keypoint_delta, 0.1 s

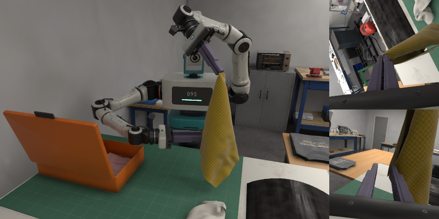R 135 440 880, 100 3 4, 4 0 -100, 31. L 184 159 822, 45 69 -56, -50 72 48, 2. Base. Camera 629, 0 34 94, 100 1 0

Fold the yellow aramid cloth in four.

R500500500501500469498500531 L500500500498503503502497498 B500500500
